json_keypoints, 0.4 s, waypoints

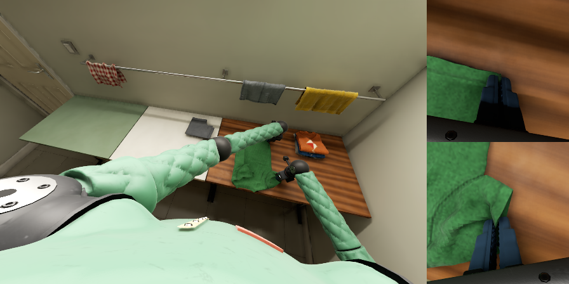R 576 -308 17, 11 15 -98, 54 -84 -6, 6. L 871 -242 16, 22 6 -97, 0 -100 -6, 3. Base. Camera 134 10 897, 57 15 -81, 24 -97 -1
{"right": {"points": [562.1, -326.0, 135.1, 568.7, -297.7, 18.0, 582.6, -319.1, 16.4]}, "left": {"points": [844.0, -249.8, 132.5, 871.0, -253.4, 15.0, 870.8, -230.9, 16.5]}, "base": [0.0, 0.0, 0.000]}

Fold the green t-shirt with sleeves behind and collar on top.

{"right": {"points": [554.8, -305.5, 161.8, 570.5, -288.9, 43.6, 579.8, -307.2, 44.0]}, "left": {"points": [843.9, -234.3, 141.6, 871.0, -246.7, 24.9, 870.9, -226.3, 24.5]}}
